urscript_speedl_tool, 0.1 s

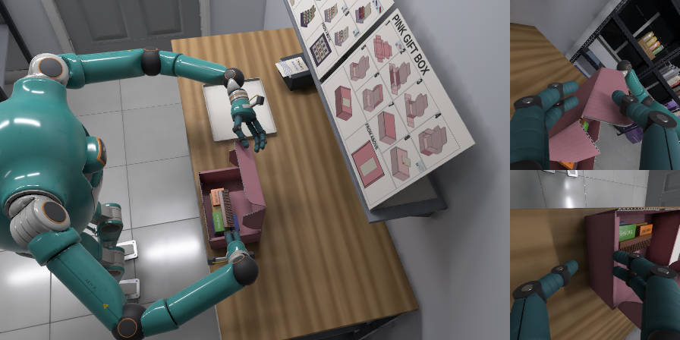R 12 1228 452, -13 82 56, -16 -57 80, 46, tips 0 -32 145, 12 31 147, -12 31 146. L 62 1051 711, 28 17 -95, -67 -67 -32, 45, tips 0 32 145, 12 -30 147, -12 -30 146. Base. Camera 2120, 6 86 51, 100 -7 0

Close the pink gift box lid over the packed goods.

speedl(in_tool([0.001, -0.011, 0.018, 0.00, 0.00, 0.00]), a=5) # right
rq_move(163) # right
set_thumb([0.000, 0.000, 0.000]) # right
set_index([0.000, 0.000, 0.000]) # right
set_middle([0.000, 0.000, 0.000]) # right
speedl(in_tool([-0.068, 0.043, 0.069, -0.02, -0.29, 0.39]), a=5) # left
rq_move(164) # left
set_thumb([0.000, 0.000, 0.000]) # left
set_index([0.000, 0.000, 0.000]) # left
set_middle([0.000, 0.000, 0.000]) # left
set_base([0.000, 0.000, 0.00])
